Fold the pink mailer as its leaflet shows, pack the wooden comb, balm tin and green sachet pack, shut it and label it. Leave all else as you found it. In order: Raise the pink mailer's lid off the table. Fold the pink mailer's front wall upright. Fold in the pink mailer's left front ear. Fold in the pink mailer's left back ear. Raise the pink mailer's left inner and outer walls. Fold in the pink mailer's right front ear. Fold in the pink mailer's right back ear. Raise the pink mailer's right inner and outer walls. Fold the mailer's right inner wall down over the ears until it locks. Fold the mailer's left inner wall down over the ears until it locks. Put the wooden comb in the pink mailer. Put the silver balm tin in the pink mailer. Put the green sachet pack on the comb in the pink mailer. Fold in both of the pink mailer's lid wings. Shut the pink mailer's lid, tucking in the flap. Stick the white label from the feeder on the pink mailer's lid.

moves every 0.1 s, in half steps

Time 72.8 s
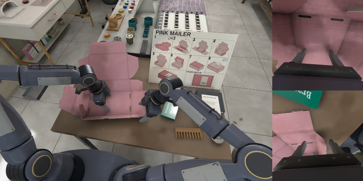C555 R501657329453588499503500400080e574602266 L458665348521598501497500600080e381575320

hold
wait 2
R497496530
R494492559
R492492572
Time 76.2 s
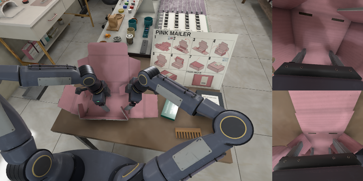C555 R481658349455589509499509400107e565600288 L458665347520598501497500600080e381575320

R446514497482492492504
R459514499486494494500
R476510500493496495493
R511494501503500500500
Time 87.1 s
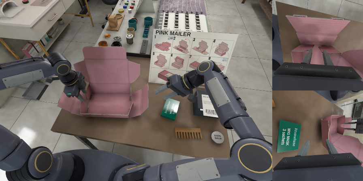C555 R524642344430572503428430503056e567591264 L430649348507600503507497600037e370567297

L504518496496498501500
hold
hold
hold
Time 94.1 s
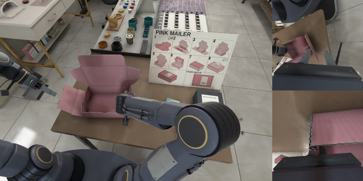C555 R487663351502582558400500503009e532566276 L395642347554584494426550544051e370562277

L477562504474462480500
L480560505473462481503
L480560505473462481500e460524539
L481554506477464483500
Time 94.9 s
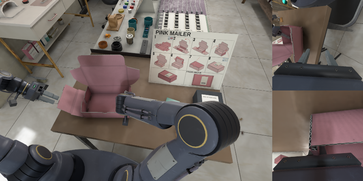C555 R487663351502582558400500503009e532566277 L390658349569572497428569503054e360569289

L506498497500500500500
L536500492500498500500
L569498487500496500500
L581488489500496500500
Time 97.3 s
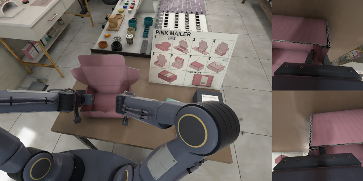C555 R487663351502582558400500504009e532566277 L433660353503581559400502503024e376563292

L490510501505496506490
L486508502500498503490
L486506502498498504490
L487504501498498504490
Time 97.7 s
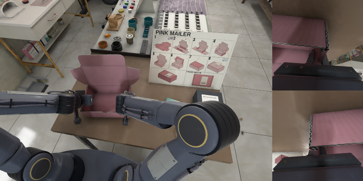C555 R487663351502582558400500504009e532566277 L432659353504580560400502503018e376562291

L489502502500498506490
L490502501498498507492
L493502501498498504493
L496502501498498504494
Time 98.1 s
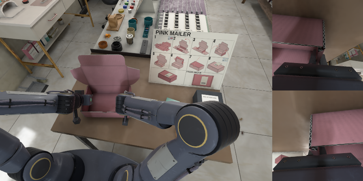C555 R487663351502582558400500504009e532566277 L431659353502580560400501502009e376562291

L499502501500498503495
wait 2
L497512500
L497520500499500499507
L497528500
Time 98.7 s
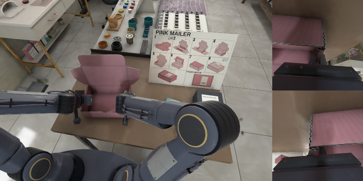C555 R487663351502582558400500504009e532566277 L431659353501580560400500502009e377562291

L497534500
L497536500
L497536500497498500500
L497524503
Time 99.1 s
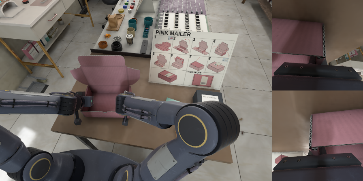C555 R487663351502582558400500504009e532566277 L431662353501581559400500503010e377563294

L498522504
hold
hold
R500506503506500500510 L497518505504500499510
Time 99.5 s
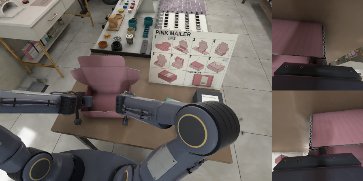C555 R487663351502582558400500504009e532566277 L431663352501581558400500502010e378563294

R500506503506500500507 L497518505504500499507
hold
hold
hold
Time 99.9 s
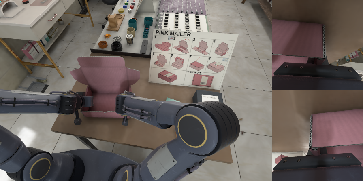C555 R487663351502582558400500504019e532566277 L431663352503582557400501503017e377563294

hold
R501500501504502499512 L494510505505496503512
R500474503504500499500 L494484505
R498442507504496499500 L495452507
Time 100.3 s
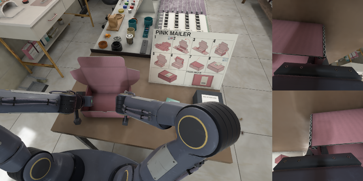C555 R487661351502581558400500503024e532566275 L431662352502582557400501503017e377563293

R500416506 L497422505
R504416499503502500504 L494414500504500502513
R524434484498516504500 L486422494501508501500
R546452467492530509506 L477434489494516503504
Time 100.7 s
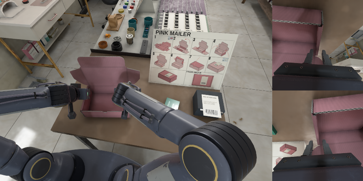C555 R489645351503581558400499507032e531563262 L430646353502581559400499504030e373561279

R564474454489542512500 L467456484490522506500
R575490446488550513506 L460472482488528508503
R581498444486552515500 L459482481487530506500
R581498441485554516506 L456480480487532506503
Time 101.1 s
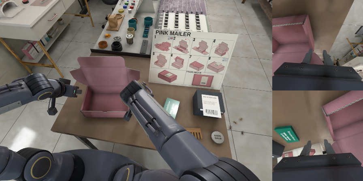C555 R505641340513587548409491540044e527561246 L422638349509586550403496523037e369562263

R580498442485554513500 L456482480487532506500
R578498444485554513506 L457482479485532508504
R577498442485552513500 L459482481487532509500
R578498441486552515505e472498471 L457482479487532509503
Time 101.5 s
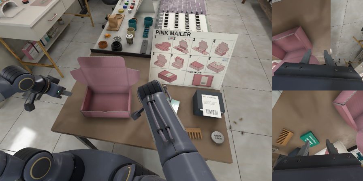C555 R521641328519593532433489573056e522561236 L413634345515591538411495546044e368564255

R578498441486554515500e471498480 L454482479485532508500
R575496443485554513506 L456480480487530506504
R577496442484554515500 L454480479487532506500
R577498442485554513506 L457482479488530508500
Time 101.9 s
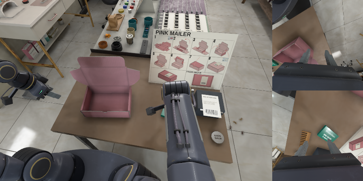C555 R538640316517598514469492595067e517561233 L403630341518595525425497566051e367565253

R572504446487550512500 L475490487491518505500
R565516450488546513500 L492498497497506503500
R549546465491532508500 L500500500
R528570483496514504500
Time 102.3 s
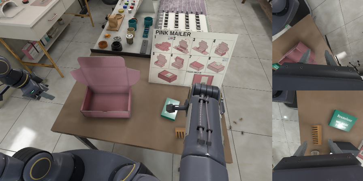C555 R552644306511599501502499600073e518560237 L400629339518596520430498572051e367565253

R512556495
R504528499
R500508500500500497500
hold
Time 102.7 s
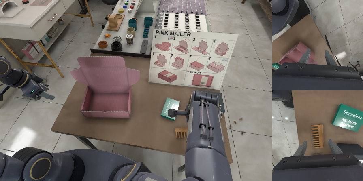C555 R554653305510599500503500600073e520560240 L400629339518596520430498572051e367565253

hold
hold
R504520499
R510540499500500500497
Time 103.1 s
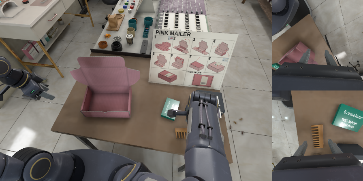C555 R554654305511599500503500600073e521560241 L400629339518596520430498572051e367565253

R511546498
R509540498
R504536499500500500495
R503528500500500500476
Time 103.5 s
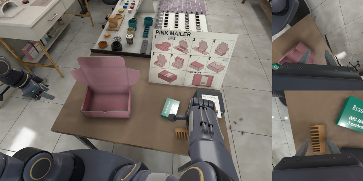C555 R556663305511599499503500600066e525561246 L400629339518596520430498572051e367565253

R501516499
hold
hold
R499496499
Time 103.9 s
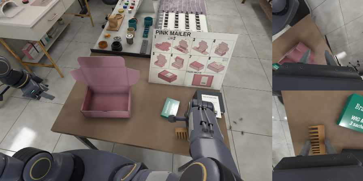C555 R556665305510599499503500600049e526561247 L400629339518596520430498572051e367565253

R496468498500498500500
R493434501500494500500
R490412501500482500500
R486410502500470500500
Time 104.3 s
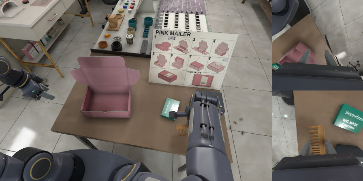C555 R555651306511599501494500600049e521560241 L400629339518596520430498572051e367565253

R465420512500458500500
R442442525500452500500
R424470535500454500500
R416492541501458501500
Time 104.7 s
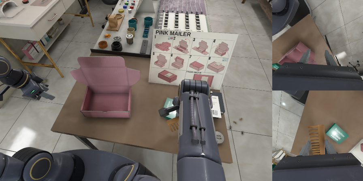C555 R541640311510599504461500592049e518560235 L400629339518596520430498572051e367565253

R411502542500458503500
R411502542500458500500
R411502542500458500500
R410502543501460501500
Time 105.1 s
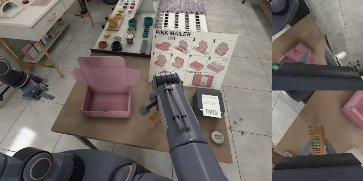C555 R522641321508599507434500575049e524561241 L400629339518596520430498572051e367565253

R410502543501460501500
R411502542500460500500
R411502542500458500500
R410502543501458501500
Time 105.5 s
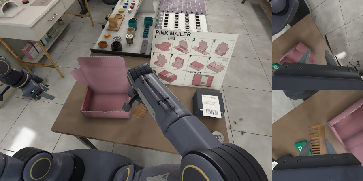C555 R503642330506599509415501552049e530562254 L400629339518596520430498572051e367565253

R411500542501460501500
R411500542501460501500
R413502540500460500500e503520591
R410502540500458500500e496524595
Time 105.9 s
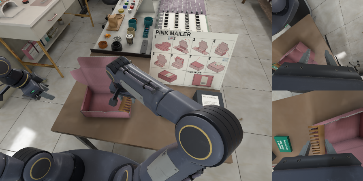C555 R483642339503599510403501524049e531565273 L400629339518596520430498572051e367565253

R410502540501458501500e486524593
R419500538501462501500
R448500523501476501500
R483500505
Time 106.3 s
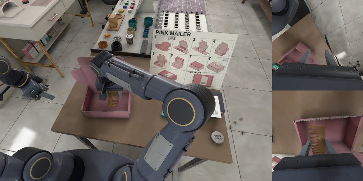C555 R469642346500599511400500502049e527569289 L400629340518596520430498572051e367565253

R500498497
hold
hold
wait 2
R503500497
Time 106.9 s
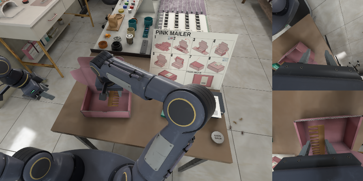C555 R469642346500599511400500502049e527569289 L400629339518596520430498572051e367565253

hold
hold
R500498497
hold
R500518497
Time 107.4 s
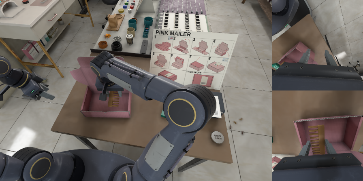C555 R469643346500599511400500502049e528569289 L400629339518596520430498572051e367565253

R500556497
R501582499
R500586500500502500500
R500572500
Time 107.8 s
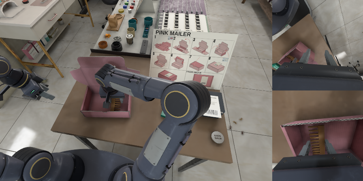C555 R469660346500599510400500503049e527572294 L400629340518596520430498572051e367565253

R500546497
R502524496500500500514
hold
hold
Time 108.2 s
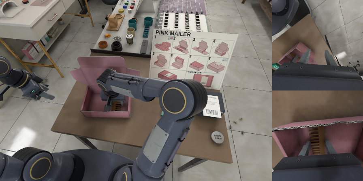C555 R469664346500599510400500503049e526573297 L400629339518596520430498572051e367565253

hold
hold
hold
R499478499
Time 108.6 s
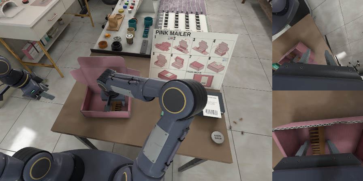C555 R470664346500599510400500503063e526573297 L400629340518596520430498572051e367565253

R500440500e508490476
R501410499e509484465
R503404497e505482463
R519418488e510480457
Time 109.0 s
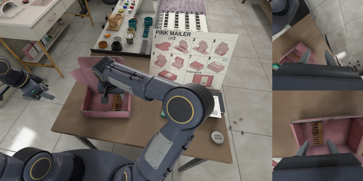C555 R470646346500599510400500503063e528570291 L400629339518596520430498572051e367565253

R549442477
R574470466500500500503
R584488462
R589498461
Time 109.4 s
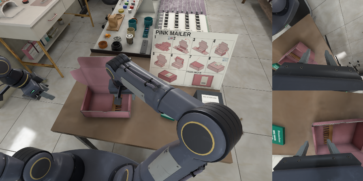C555 R486641339500599511400500503063e532566275 L400629339518596520430498572051e367565253

R589500461
R590498460500500500504
R589498461
R589498461
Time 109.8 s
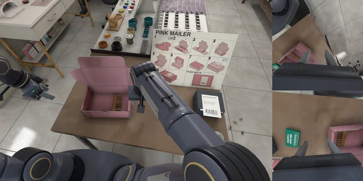C555 R505641331500599511400499503068e531562255 L400629339518596520430498572051e367565253

R586498461
R589498461499500499503
R590498460
R590498463
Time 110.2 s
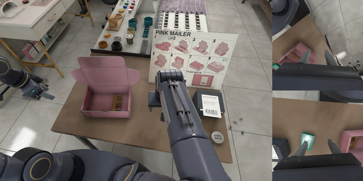C555 R524640323500599510400500503071e524560242 L400629339518596520430498572051e367565253

R589498461
R589498461501500499503
R589498461
R590498463
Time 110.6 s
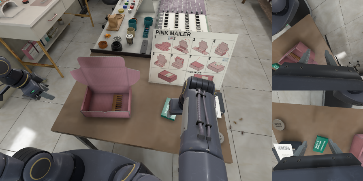C555 R543640315500599511400500503074e518560238 L400629339518596520430498572051e367565253

R589500461
R587498462499500499503
R589498461
R590498463
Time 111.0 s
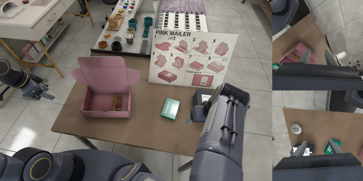C555 R562640307500599511400500503077e518560239 L400629339518596520430498572051e367565253

R589500461
R589500461
R587500462
R574518472500500500503
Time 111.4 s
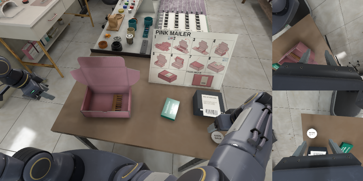C555 R581640299500599511400500503077e522560244 L400629339518596520430498572051e367565253

R548552484
R524562494
R507540499 L499500499
R500514500
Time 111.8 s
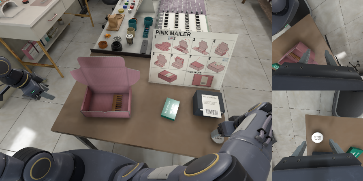C555 R586650298500599511400499503080e528561249 L400629339518596520430498572051e367565253

hold
hold
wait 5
R497500500
hold
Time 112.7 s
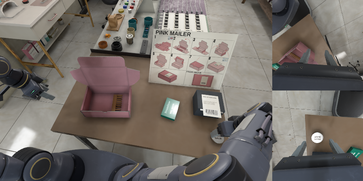C555 R586650298500599511400500503080e528561249 L400629339518596520430498572051e367565253

hold
hold
R500524503
R501548504500500500496
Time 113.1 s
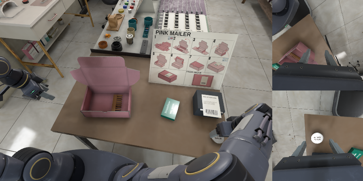C555 R586654299500599511400500503080e529562250 L400629339518596520430498572051e367565253

R501552504
R500544503500500500492
R500538503
R499532501
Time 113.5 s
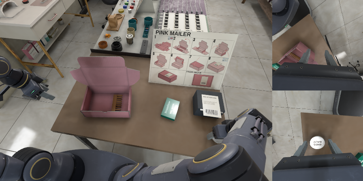C555 R586664300500599510400499503072e533563253 L400629339518596520430498572051e367565253

R499518501
hold
hold
R499498499501500499478
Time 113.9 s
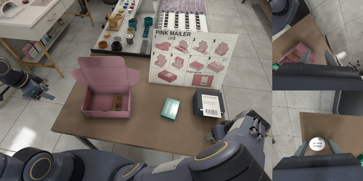C555 R586665300500599511400500503072e534564254 L400629339518596520430498572051e367565253

hold
hold
hold
hold
hold
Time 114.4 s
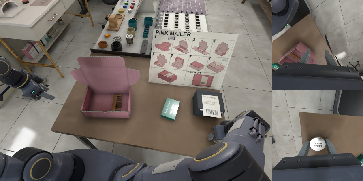C555 R586665300500599511400500503054e534564254 L400629339518596520430498572051e367565253

R499494496500500500495
R495470480
R495442464
R494420460
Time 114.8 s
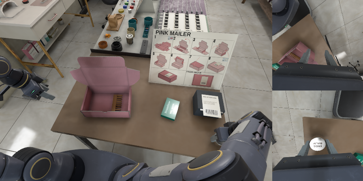C555 R586657295500599511400500503054e530562251 L400629339518596520430498572051e367565253

R489410467
R470418484
R448432501
R427460520e454494469
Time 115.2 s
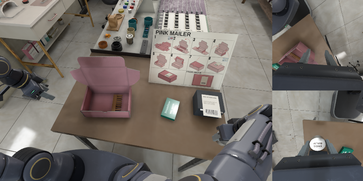C555 R578641293501599511400500503054e519559242 L400629339518596520430498572051e367565253

R413486532499500501500
R406498539
R404500540
R403500538
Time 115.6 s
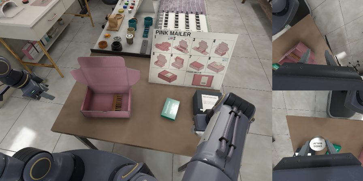C555 R558640301501599510400500503054e512559236 L400629339518596520430498572051e367565253

R404500537
R407500537
R409502539
R406502539
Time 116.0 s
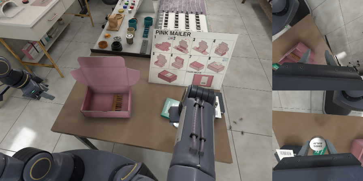C555 R537641309501599510400500503054e511560233 L400629339518596520430498572051e367565253

R406500539
R406500539
R404500540
R404500540
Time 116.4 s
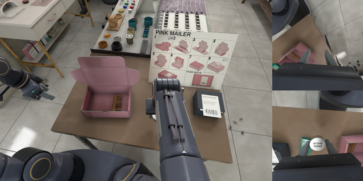C555 R517641317501599510400501503054e516560235 L400629339518596520430498572051e367565253

R409500539
R406500539
R404502540
R404502540
